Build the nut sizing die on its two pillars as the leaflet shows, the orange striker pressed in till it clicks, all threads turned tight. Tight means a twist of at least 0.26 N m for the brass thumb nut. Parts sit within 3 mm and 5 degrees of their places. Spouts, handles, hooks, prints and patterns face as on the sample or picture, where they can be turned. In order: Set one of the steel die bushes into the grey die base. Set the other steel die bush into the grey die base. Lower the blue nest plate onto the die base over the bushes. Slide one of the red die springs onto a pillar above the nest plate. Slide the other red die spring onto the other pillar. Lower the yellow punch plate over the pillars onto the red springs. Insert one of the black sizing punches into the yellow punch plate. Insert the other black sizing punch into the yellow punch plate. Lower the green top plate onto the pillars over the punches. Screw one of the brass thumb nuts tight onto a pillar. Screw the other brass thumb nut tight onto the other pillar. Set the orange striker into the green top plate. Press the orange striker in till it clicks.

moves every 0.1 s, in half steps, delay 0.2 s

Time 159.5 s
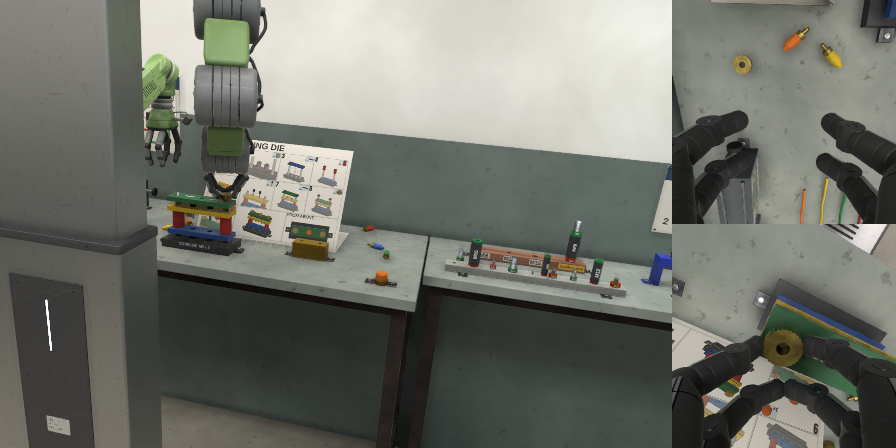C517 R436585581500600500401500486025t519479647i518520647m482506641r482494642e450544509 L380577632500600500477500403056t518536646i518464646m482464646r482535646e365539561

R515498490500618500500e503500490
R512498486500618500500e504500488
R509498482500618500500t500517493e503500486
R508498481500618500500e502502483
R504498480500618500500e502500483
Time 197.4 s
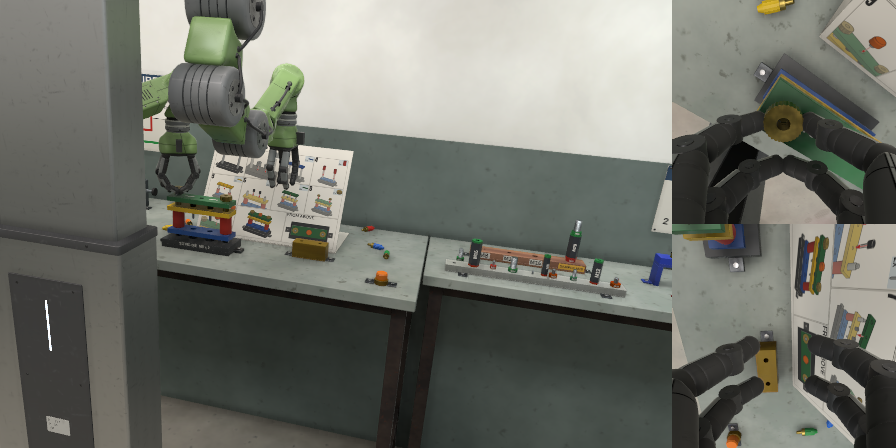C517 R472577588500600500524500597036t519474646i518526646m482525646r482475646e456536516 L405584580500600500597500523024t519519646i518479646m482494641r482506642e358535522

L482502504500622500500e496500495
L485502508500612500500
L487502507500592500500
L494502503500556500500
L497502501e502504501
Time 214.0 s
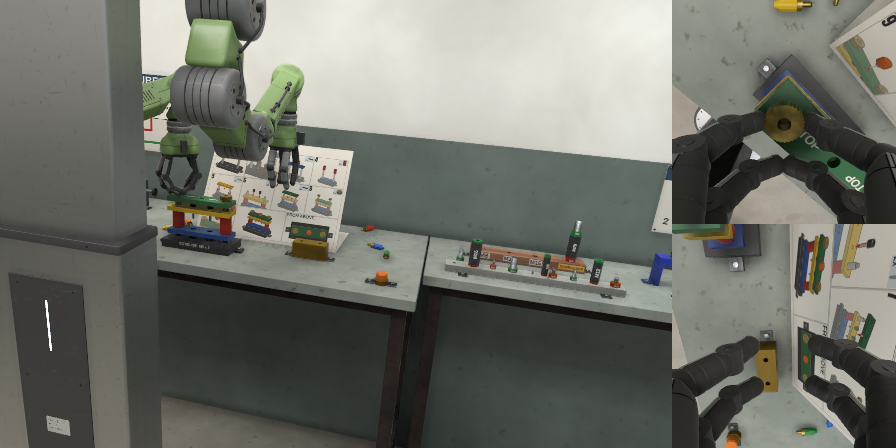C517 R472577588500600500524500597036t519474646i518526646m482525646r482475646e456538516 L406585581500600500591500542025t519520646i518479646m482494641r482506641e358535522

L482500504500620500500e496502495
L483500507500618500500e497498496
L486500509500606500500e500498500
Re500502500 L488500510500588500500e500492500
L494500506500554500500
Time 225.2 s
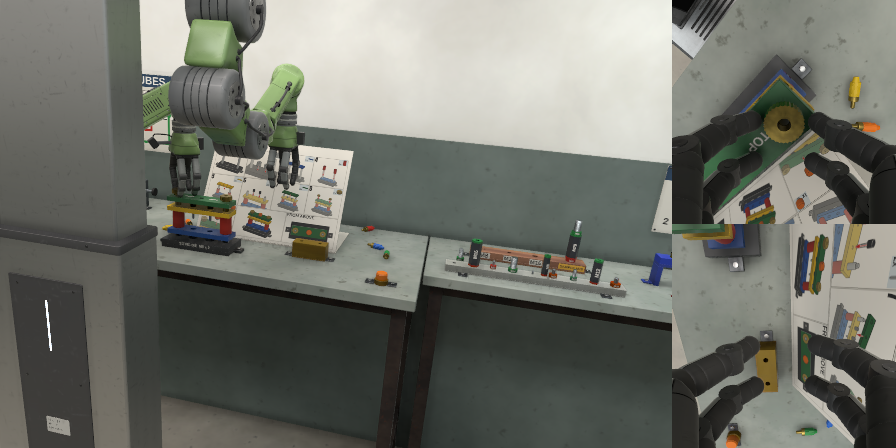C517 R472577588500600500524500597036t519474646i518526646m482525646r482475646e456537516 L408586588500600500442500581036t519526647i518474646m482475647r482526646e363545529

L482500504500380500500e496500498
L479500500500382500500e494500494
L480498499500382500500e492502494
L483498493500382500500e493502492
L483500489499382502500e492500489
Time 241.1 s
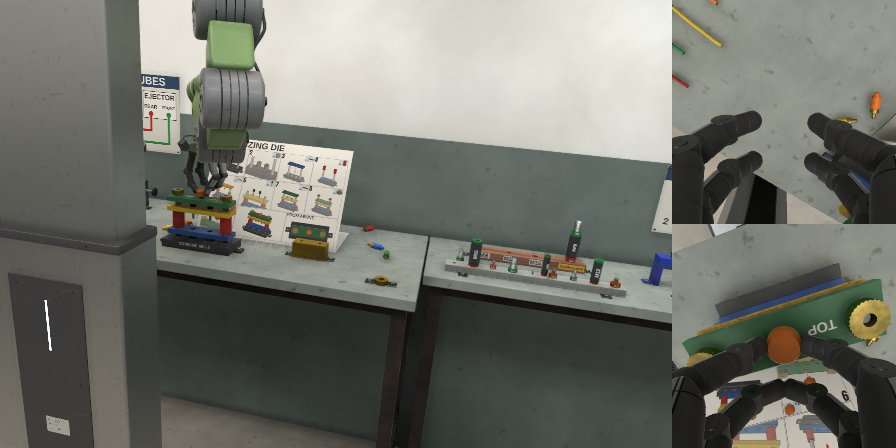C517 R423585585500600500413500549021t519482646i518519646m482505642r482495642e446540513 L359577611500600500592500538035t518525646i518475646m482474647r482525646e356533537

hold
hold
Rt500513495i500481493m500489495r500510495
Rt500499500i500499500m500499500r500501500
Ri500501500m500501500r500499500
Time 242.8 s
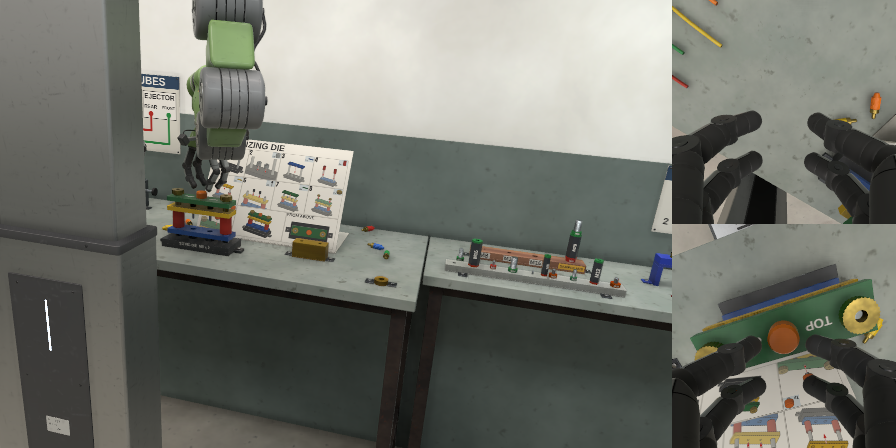C517 R422581585500600500413500549033t519475646i518525647m482524647r482476646e446538514 L359577612500600500592500538035t518525646i518475646m482474647r482525646e356533537

R501500498500498500500i500495500m500495500
Ri500495500m500495500r500504500
Rt500504500i500495500m500495500r500504500
Rt500504500i500495500m500495500r500504500
Rt500504500i500495500m500495500r500504500
Rt500504500i500495500m500495500r500504500
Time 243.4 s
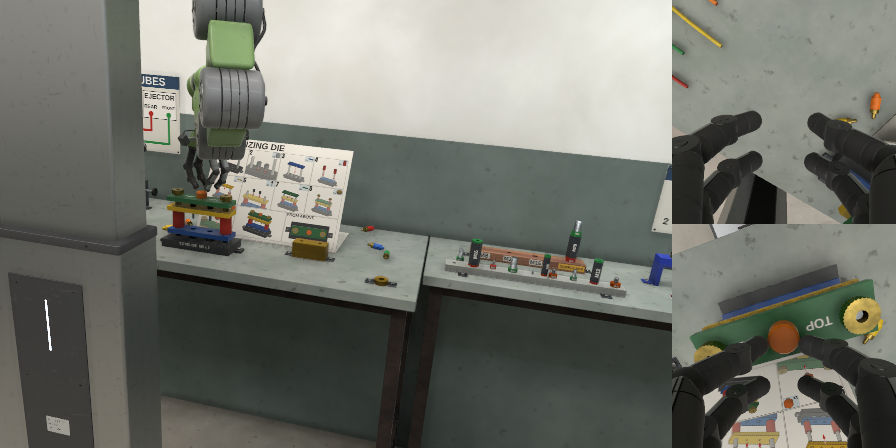C517 R422581585500600500412500548021t519482646i518518647m482518647r482481646e446538514 L359577612500600500592500538035t518525646i518475646m482474647r482525646e356533537

Rt500504500i500495500m500495500r500504500
R499504497t500504500i500495500m500495500r500504500
R499510497t500504500i500494500m500495500r500504500
R501514498t500504500i500494500m500495500r500504500
R501514498t500504500i500495500m500495500r500504500
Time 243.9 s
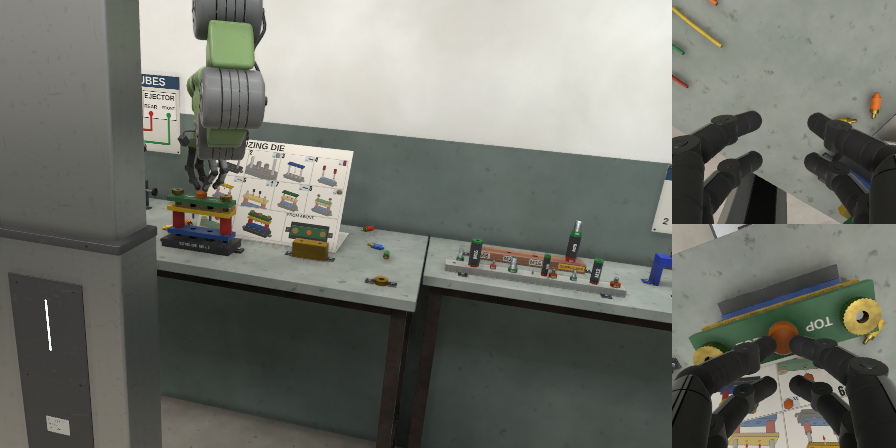C517 R422582585500600500412500548008t519488646i518511647m482511647r482486646e446538514 L359577612500600500592500538035t518525646i518475646m482474647r482525646e356533537

R502520496t499500500i500495500m500495500r500504500
R504526497499502497500i500495500r500504500
R504532497r500504500
R505536496499500497500t500502499r500505500
Rt500509496i500492496m500490495r500508496
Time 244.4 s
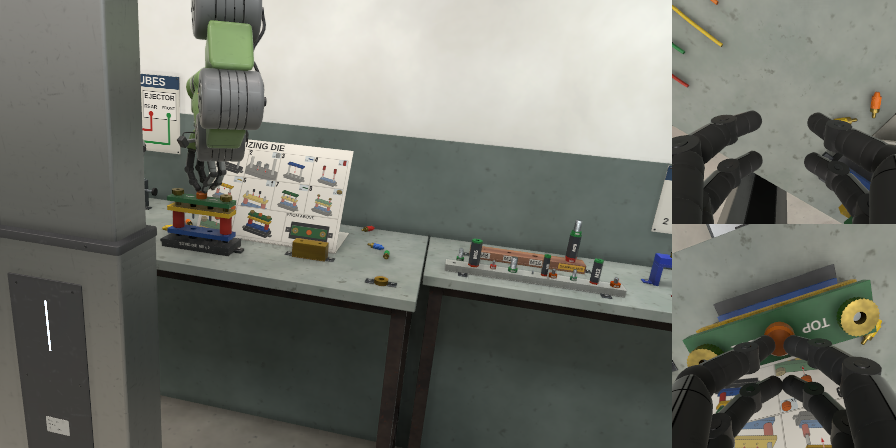C517 R422582585499600500413499549006t518485647i518507646m482505647r482491647e446539515 L359576611500600500592500538035t518525646i518475646m482474647r482525646e356533537

R507536495t500510497i500493497r500508496
hold
hold
R501520498r500507497
R501508498t500501500i500503501m500498498r500501498
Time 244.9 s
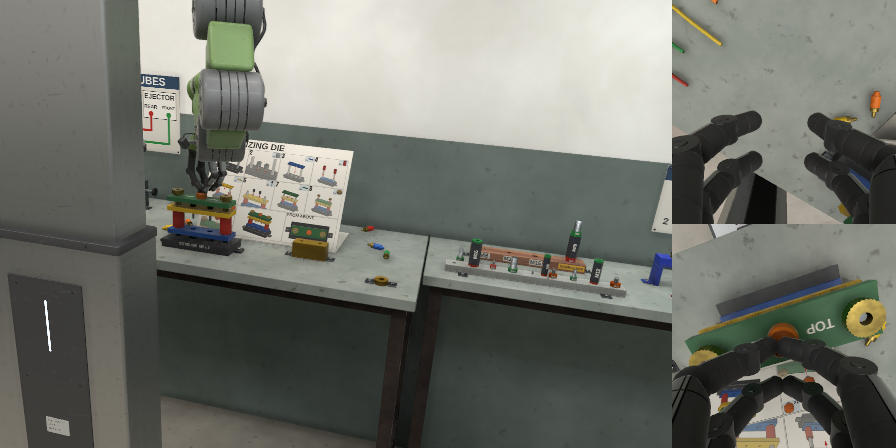C517 R422583585499600500413500549000t519488645i518502643m482504646r482493646e446539515 L360576611500600500592500538035t518525646i518475646m482474647r482525646e356533537

R498496499t500493501i500514503m500511500r500491500
R498486499t500487501i500521503m500519500r500484500
R501484498t500487502i500522503m500519501r500485501
Rt500492501i500514501
Ri500506500
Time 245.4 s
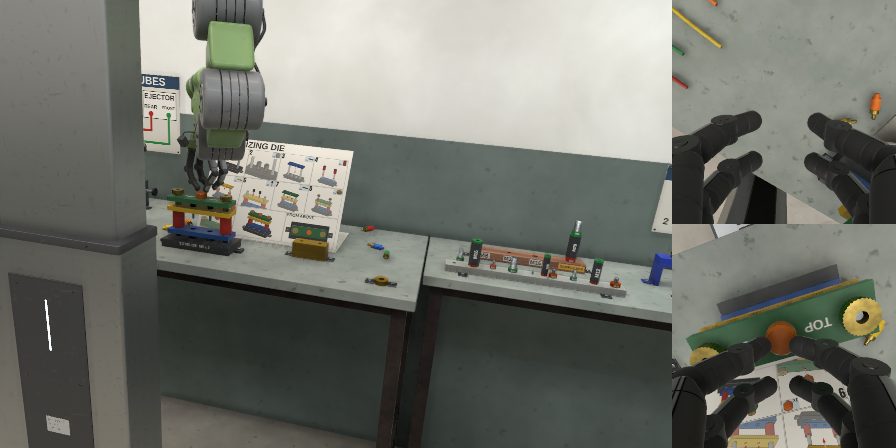C517 R422582585500600499413500549019t518480646i518516646m482515646r482483646e446539515 L359577612500600499592500538035t518525646i518475646m482474647r482525646e356533537

Ri500501500r500498500
hold
hold
hold
R499502497
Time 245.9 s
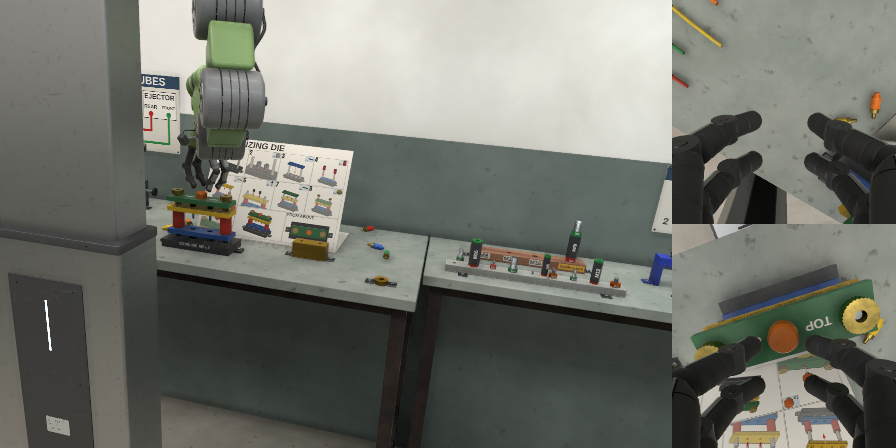C517 R422581585500600500413500549033t518475647i518525647m482524647r482476647e446538514 L359577612500600500592500538035t518525646i518475646m482474647r482525646e356533537

R500508496
R502516496
R501520498
R500520500
R500512500
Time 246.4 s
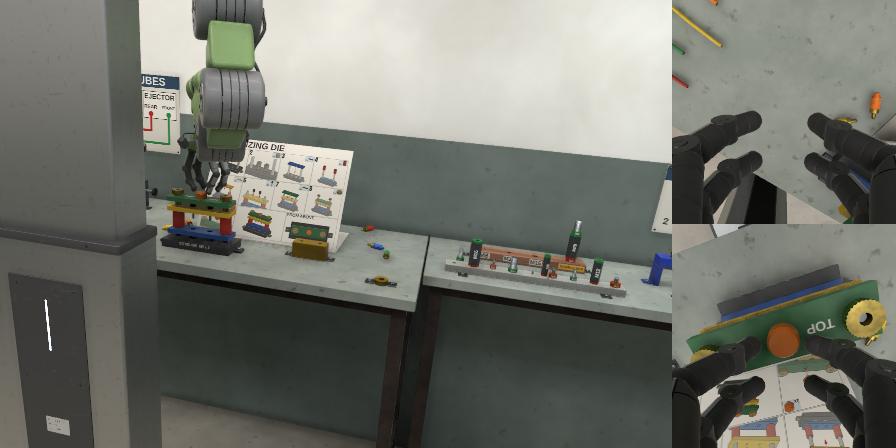C517 R422583585500600500413500549033t518475647i518525647m482525647r482476647e446539514 L359577611500600500592500538035t518525646i518475646m482474647r482525646e356533537

R501504498
hold
hold
Rt500506500i500494500m500494500r500505500
hold
Rt500506500r500505500
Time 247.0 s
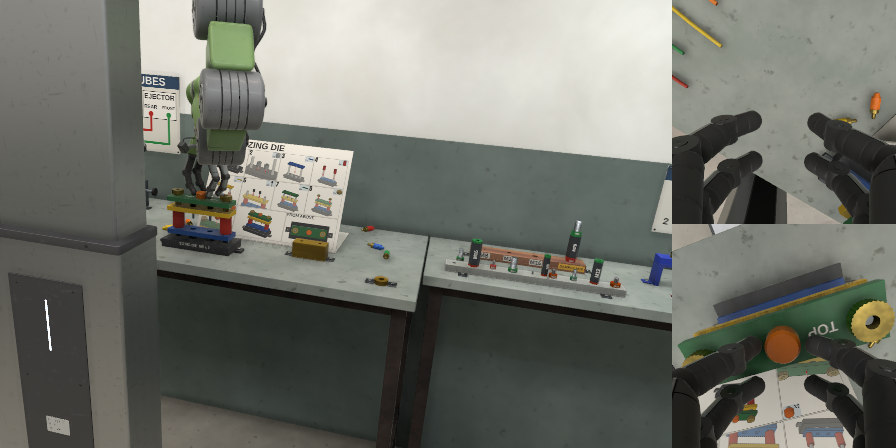C517 R422586585500600500413500549033t518475647i518525647m482524647r482476647e446541514 L359577612500600500592500538035t518525646i518475646m482474647r482525646e356533537

Rt500501500i500494500m500494500r500505500
Ri500499500r500505500
Rt500504498i500496498m500497499r500503499
Rt500509497i500491496m500494497r500506497
Rm500494497r500506497
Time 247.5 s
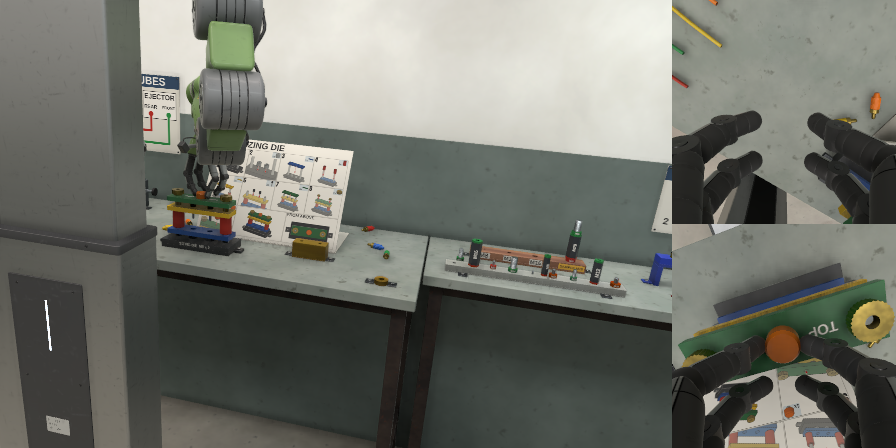C517 R422585585500600500413500549025t518479647i518520647m482516647r482483647e446541514 L359577612500600500592500538035t518525646i518475646m482474647r482525646e356533537

Ri500491497
hold
R499496497
R499492497
R499490497
R501490498
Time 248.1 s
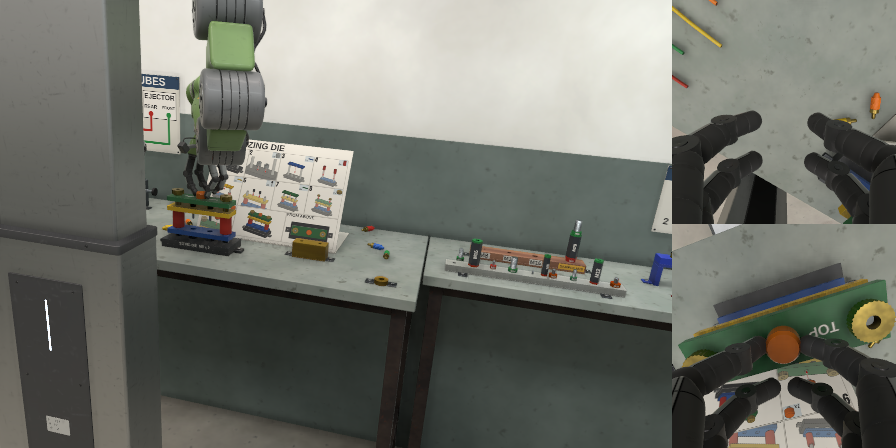C517 R422586585500600500413500549023t518480647i518519647m482510644r482489644e446541514 L359577612500600500592500538035t518525646i518475646m482474647r482525646e356533537

R501490498
hold
hold
Rt500508498i500490497m500499500
Rt500507498
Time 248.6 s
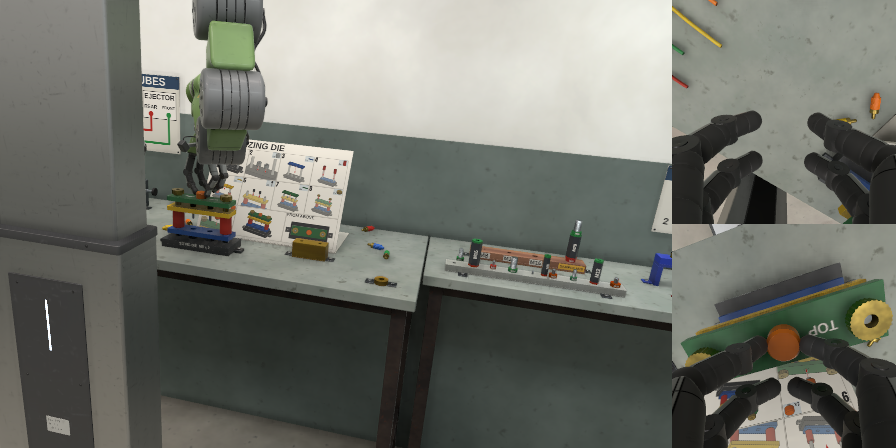C517 R422584585500600501413500549023t519481647i518519647m482510644r482489644e446540513 L359577612500600500592500538035t518525646i518475646m482474647r482525646e356533537

hold
Rt500503499i500496499
Rt500500499i500501500m500501500
Rt500499500m500502500r500499500
Rt500498500i500502500m500503500r500498500
R499492497t500498500i500502500m500503500r500497500
R499478497t500497500i500503500m500504500r500496500
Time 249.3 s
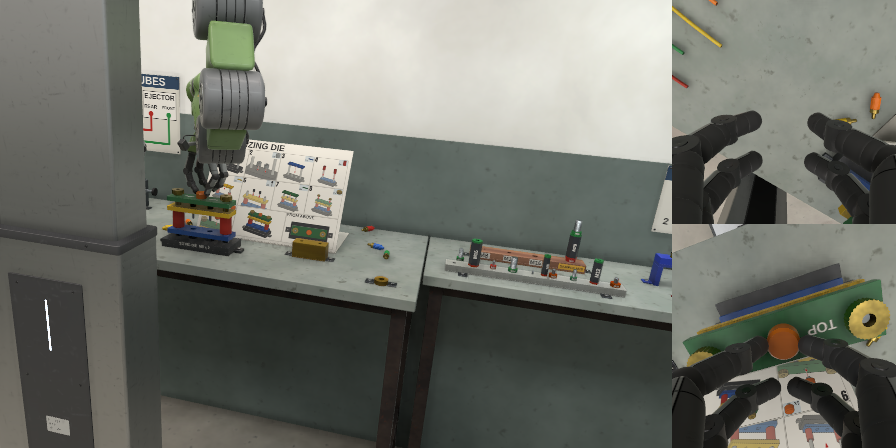C517 R422584585500600500413500549022t519481647i518519646m482510644r482489644e446540514 L359577612500600500592500538035t518525646i518475646m482474647r482525646e356533537

R512470504t500492500i500508500m500512502r500488502
R529472513t500487500i500514500m500519502r500482502
R554476526t500485500i500516500m500522502r500479502
R576476540i500511500r500484501
R590480548r500490501
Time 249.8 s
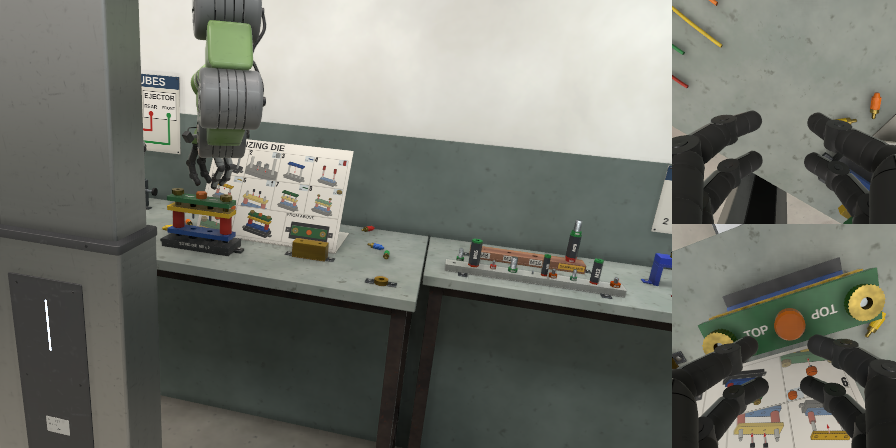C517 R426579587500600500413500549043t519470647i518529647m482524646r482476645e446537515 L359577611500600500592500538035t518525646i518475646m482474647r482525646e356533537

R595484551
R584490542e517482536
R561496530m500501500e514486525
R535498516
R516500504
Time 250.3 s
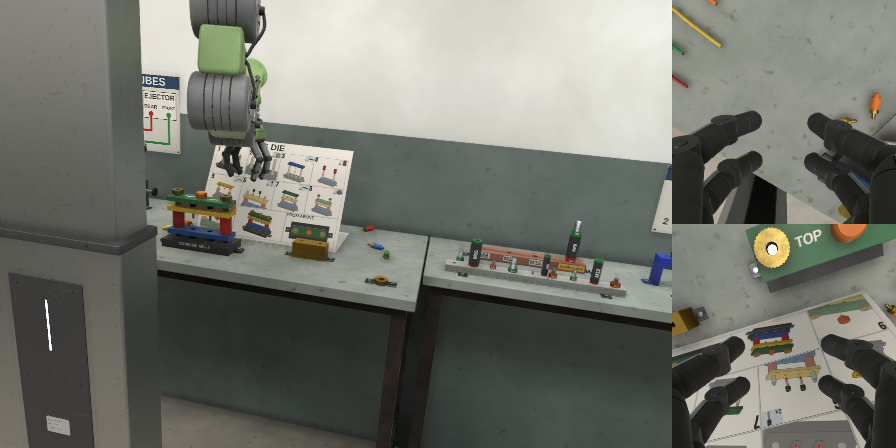C517 R448575599499600500413500549059t519462647i518537647m482536646r482463647e450533524 L359577612500600500592500538035t518525646i518475646m482474647r482525646e356533537

hold
R499498497
hold
hold
hold
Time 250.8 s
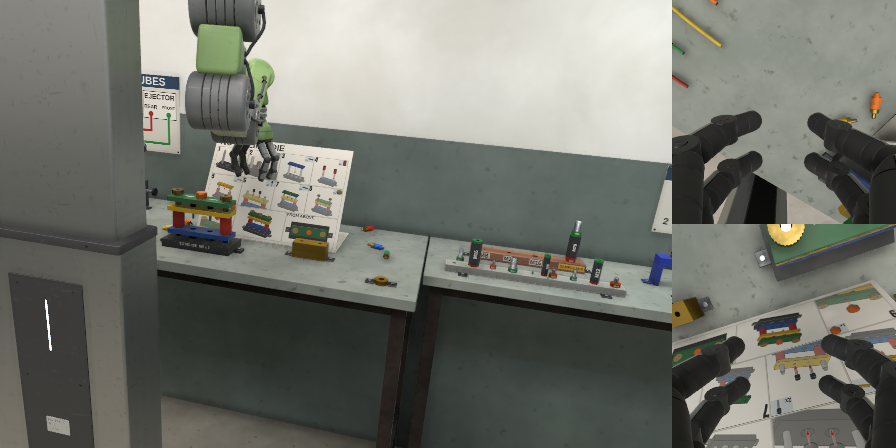C517 R451575600500600500413500549059t519462647i518537647m482537646r482463647e452532526 L359577611500600500592500538035t518525646i518475646m482474647r482525646e356533537

hold
hold
hold
hold
hold
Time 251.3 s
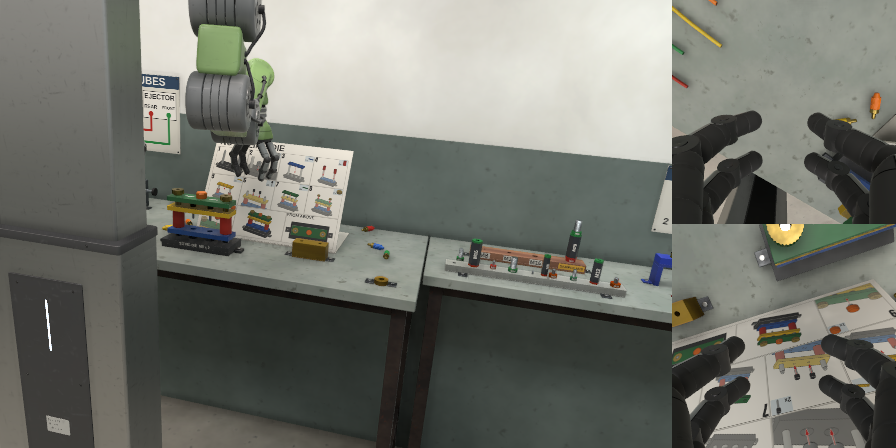C517 R451575600500600500413500549059t519462647i518537647m482537646r482463647e452532526 L359577612500600500592500538035t518525646i518475646m482474647r482525646e356533537

hold
hold
hold
hold
hold
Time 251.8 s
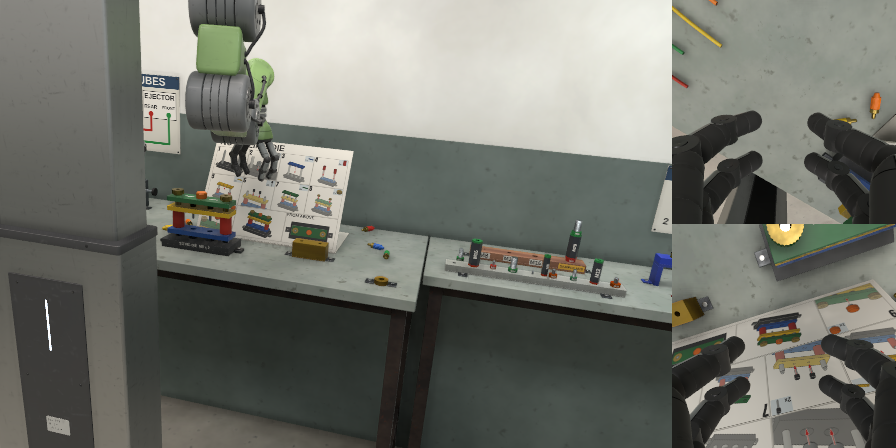C517 R451575600500600500413500549059t519462647i518537647m482537646r482463647e452532525 L359577612500600500592500538035t518525646i518475646m482474647r482525646e356533537

done
